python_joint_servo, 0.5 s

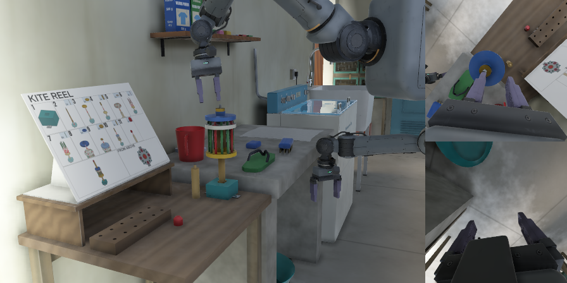R joints 9 -7 -40 76 -2 -87 42, 389 51 598, 0 0 -100, 0 -100 0, 94. L joints -2 130 -14 108 -72 39 93, 307 545 1024, -19 -4 -98, 21 97 -8, 44. Torso joints 337. Base. Camera -897 925 1147, 93 -30 -21, -31 -95 -3
right.servo_j([0.157, -0.129, -0.695, 1.323, -0.030, -1.525, 0.735])
right.gripper.move(0.094)
left.servo_j([-0.033, 2.272, -0.250, 1.886, -1.261, 0.680, 1.618])
left.gripper.move(0.044)
torso.move(0.337)
base.move(0.000, 0.000, 0.000)

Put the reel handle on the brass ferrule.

right.servo_j([0.157, -0.129, -0.694, 1.325, -0.031, -1.527, 0.735])
left.servo_j([-0.238, 2.310, -0.232, 1.672, -1.240, 0.862, 1.825])
